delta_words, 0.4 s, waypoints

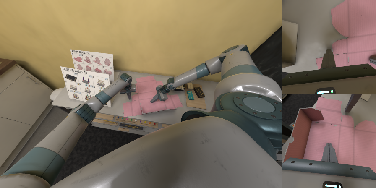R 102 766 408, -46 88 -8, -18 -1 98, 0. L -106 760 441, 0 100 -1, 98 0 19, 0. Base. Head -26 57. Camera 1655, 0 84 54, 100 0 0

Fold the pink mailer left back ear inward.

R right 1 down 11 near 2 tipright 1 open 5 L down 4 away 1 tipaway 1 open 1 B500500500
